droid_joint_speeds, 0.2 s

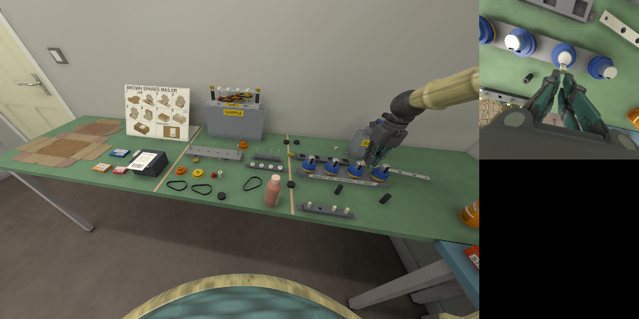R joints 164 35 -16 108 -36 -51 -169, 608 -569 1028, 0 0 -100, -24 -97 0, 8. Torso joints 597. Base. Camera 135 -5 1454, 76 -4 -65, -5 -100 0

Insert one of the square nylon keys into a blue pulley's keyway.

[-0.03, 0.01, 0.00, 0.01, -0.01, 0.04, 0.01, 0.94, 0.000, 0.000, 0.000, 0.00]
